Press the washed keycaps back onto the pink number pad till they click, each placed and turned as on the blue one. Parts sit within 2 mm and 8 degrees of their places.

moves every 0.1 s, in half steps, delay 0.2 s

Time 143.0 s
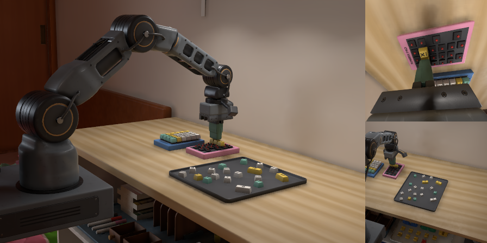C512 R525594624499600499419499442000e468511571

R508506490
R504512495
R502516499500502500500
R502520499
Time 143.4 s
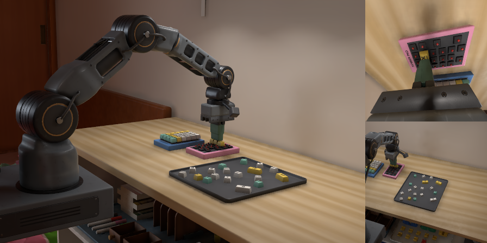C512 R526595622499600499419499442000e468511571

R500522500
R500524500
R500518500
R500508500
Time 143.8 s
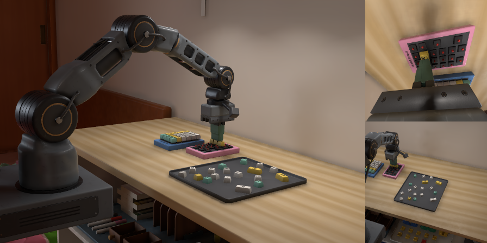C512 R526595622500600500418500442000e468511571

R500502500
hold
hold
R501478497500500500524
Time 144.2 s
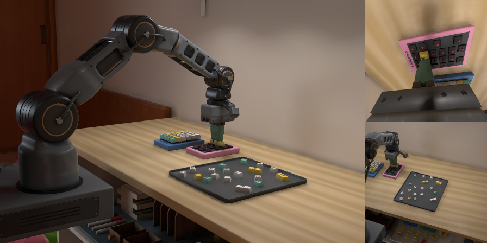C512 R526595622499600499418499442000e468511571

R501458497500496500500
R500462488500478500500
R499484479500456500500
R500496465500430500500
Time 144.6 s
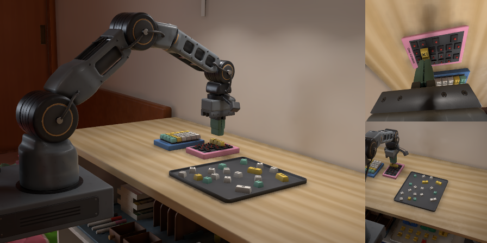C512 R526590622500600499420499439005e467509570

R499498456500410500500
R501500451500402500500
R500500449500400500500
R500500449499398498500
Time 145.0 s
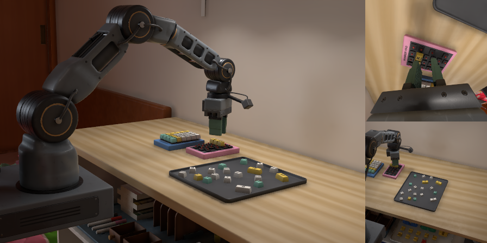C512 R526588614500600500465499406024e466505566

R500500449499398498500
R501500451500398500500
R501500451500398500500
R498500450500400500500
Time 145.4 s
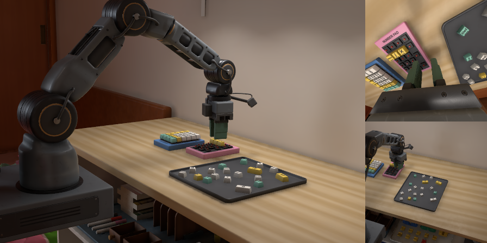C512 R526589602500600500540500408024e464500560

R498500450498398501500
R501500451499398498500
R501500451499398498500
R500500449498398501500
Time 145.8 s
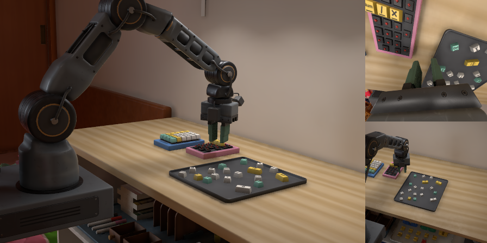C512 R526589590500600500595500470024e462496553

R499506452498400501500
R499520456500410500500
R500530461500424500500
R500534472497442499500
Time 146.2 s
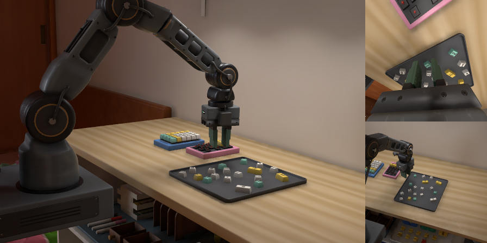C512 R525590581500600500594500535024e461494550

R499530482499460498500
R499516491500480500500
hold
hold
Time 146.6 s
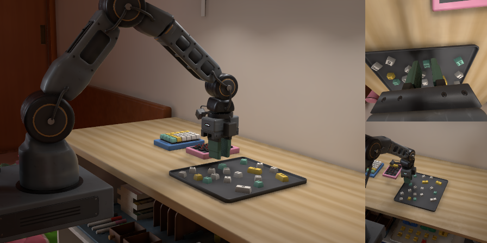C512 R525596575500600500574500568024e463495548

hold
R500514500
R502526499
R502526499
R500520500
